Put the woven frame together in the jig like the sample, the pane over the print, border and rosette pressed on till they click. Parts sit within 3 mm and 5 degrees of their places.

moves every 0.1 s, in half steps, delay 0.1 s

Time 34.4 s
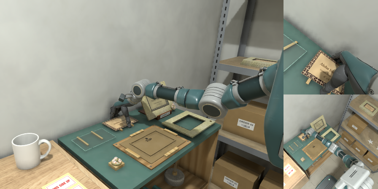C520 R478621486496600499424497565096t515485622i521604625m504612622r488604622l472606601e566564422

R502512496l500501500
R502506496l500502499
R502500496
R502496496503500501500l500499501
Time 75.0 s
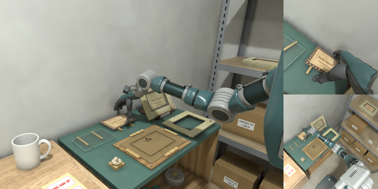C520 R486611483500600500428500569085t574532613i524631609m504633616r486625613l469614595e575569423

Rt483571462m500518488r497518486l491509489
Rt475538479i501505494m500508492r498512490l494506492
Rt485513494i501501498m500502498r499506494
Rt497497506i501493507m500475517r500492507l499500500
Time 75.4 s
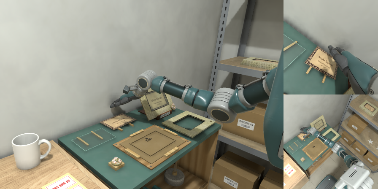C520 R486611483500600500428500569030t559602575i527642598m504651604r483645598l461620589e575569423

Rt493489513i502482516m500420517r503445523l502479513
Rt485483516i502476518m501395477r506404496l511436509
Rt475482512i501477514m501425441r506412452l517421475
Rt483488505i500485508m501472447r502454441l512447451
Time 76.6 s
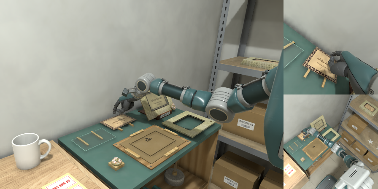C520 R482615487496600503428495569000t533578595i529610621m505540564r490537559l478538554e571568423

R480530517509500506500
R489522509
R497520502502500503500
R502516496
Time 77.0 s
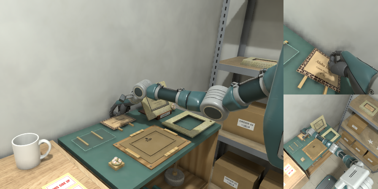C520 R479620490493600507428490569000t533578595i529610621m505540564r490537559l478537554e567566422

R508510490
R512502485
R514500484
R514498484
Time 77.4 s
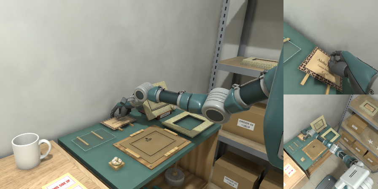C520 R481622489492599507428489569000t533578595i529610621m505540564r490537559l478537554e570569421

R514498484
R514498484
R514498484
R512496485
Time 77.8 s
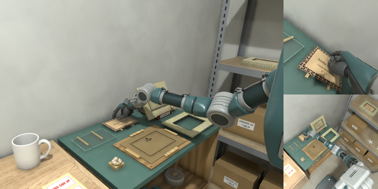C520 R484622486492599507428489569000t533578595i529610621m505540564r490537559l478537554e575572420

R512496485
R508488490
R502474496
R499464498
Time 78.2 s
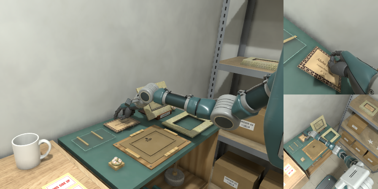C520 R485620485492599507428490569000t533578595i529610621m505540564r490537559l478537554e577573420

R498460497
R500468496
R501480497
hold
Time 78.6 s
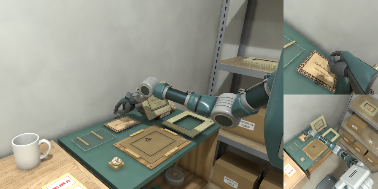C520 R485614485492599507428490569000t533578595i529610621m505540564r490537559l478537554e578572421

R501498497
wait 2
Rt500498502i500501499
Rt501481519i498506497m500502514r500500505l500500501
Rt494441532i496513491m499521540r499506531l501497514
Rt487406517i494516488m499560548r497541554l498516544
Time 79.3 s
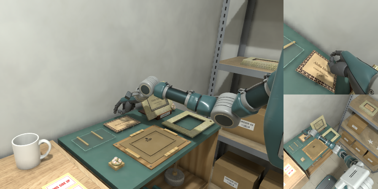C520 R485614485492599507428490569000t533567607i527614619m505540574r490537563l478537555e578572421

Rt484411495i495513490m499579529r498578543l493561545
Rt488442482i497508494m500562504r499579514l490585514
Rt494475485m500531494l495565488
Rt498492492m500515493r500517493l499528483
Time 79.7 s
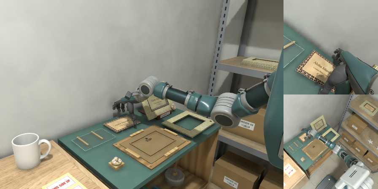C520 R485614485492599507428490569096t517472615i522629608m504616615r487607615l472593605e578572421

Rt500497497m500508496r500511494l500509491
Rl499505494
Rr500505497l499504495
Rt499503502i500495504m500497503r500496503l502495505
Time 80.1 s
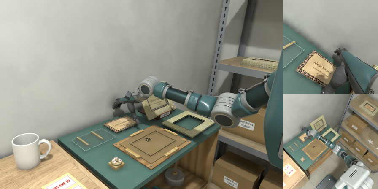C520 R485614485492599507428490569096t516463607i521630607m504630608r488630605l469624585e578572421

R494500494499498498500t499509507i500490509m500491508r500490508l503490510
R487500494496496498500t499512509i500487510m500488510r500488510
R481500493493496497500t500511507i500490507m500488509r500489509
R480500491493496497500t500508505i500492505m500494504r500495504l500497503
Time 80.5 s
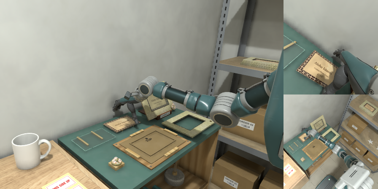C520 R483614484493600505427492568096t515473615i521619617m504620617r488620614l472615594e575571421

R483502492493496497500m500496502r500496502l500497503
R486500492493498497500t500500501i500498501
Rt500502500i500493502m500495502
R497498495t500497498i499500500m500499501
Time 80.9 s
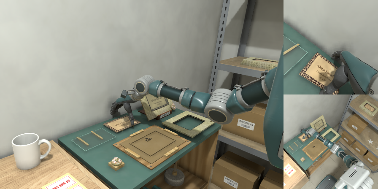C520 R480614483495600500425497567096t515479619i521613620m504615620r488615617l472612597e571568422

Rt500502500i500501500
Rt500509503i500498501m500499500
Rt500502501i500501500m500501500
Ri500502499
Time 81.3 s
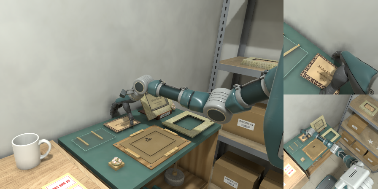C520 R480614483495600500426497567096t515484620i521610621m504613621r488615617l472612597e571568422

hold
R499504498t500498499
R499514498
R498520497
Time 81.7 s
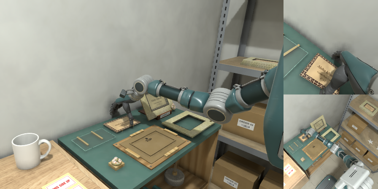C520 R480615483495600500426497567096t515481619i521613620m504614621r488615617l472612597e570568421

R501522497
R501518497
R501514497
R500512496
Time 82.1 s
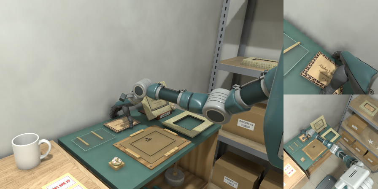C520 R480620483496600500426497567096t515480619i521613620m504614621r488615617l472612597e570569421

R501512497
R501510497
hold
R502506496
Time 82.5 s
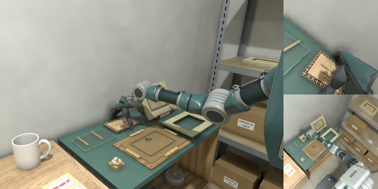C520 R479621483496600500426497567096t515480618i521613620m504614621r488615617l472612597e569569420

Rt500501501
hold
R502504496
R502500496m499499500
R502496496t500505502i500497502m500495502r500497502l500492506
R502494496t500506503i500495503m500494503r500496503l500491506
Ri500494503m500495503r500496503
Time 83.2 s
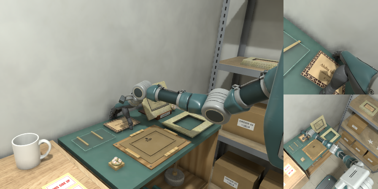C520 R480621483496600500426497567096t515481619i521612621m504611622r488613618l472607601e569569420

Rt500504502i500494503m500495502r500495503l500497502
Rt500505502i500495502m500495501r500494502
Ri500496502m500495501r500494501
Rt500505502i500497501m500496501r500495500l500497502
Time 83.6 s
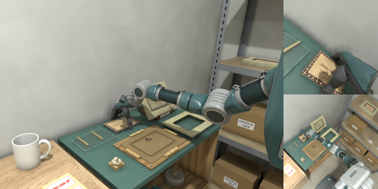C520 R480620483495600500426497567096t515485622i521604625m504606625r488606622l472602604e569569420

Ri500496501m500495501r500495500
Rt500505502i500493501m500494501r500495500l500497502
Rt501500500i500499500m500495500r500495500l500498501
Rm500495500r500495500l500497502
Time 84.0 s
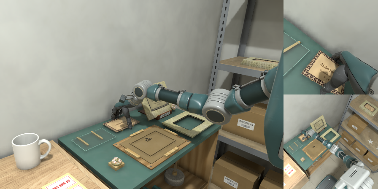C520 R480620483495600500426496567096t515486622i521601625m504603625r488600621l472599605e569569420

Rm500495500r500501500l500495502
Rm500495500
Rm500499500r500501500l500498501
Rt500505502i500498501l500502499
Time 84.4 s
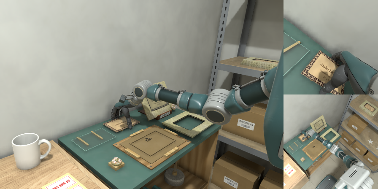C520 R480620483495600500425496567096t515484622i521602625m504600625r488600621l472593608e569569420

hold
Rr500499500
hold
hold
R501508497
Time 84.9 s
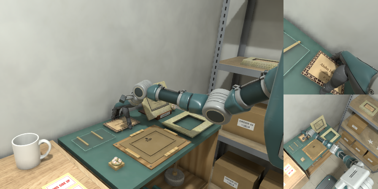C520 R480620483495600500426496567096t515485622i521602626m504600625r488599621l473592608e569569420

R501514497
hold
hold
R502508496
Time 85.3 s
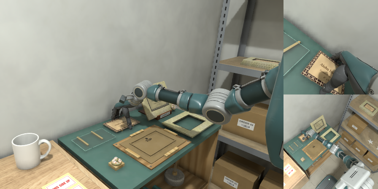C520 R479620483495600501426496567096t515484622i521601626m504600624r488599621l473592608e569569420

R502502496
R502498496
R502494496
R502490496
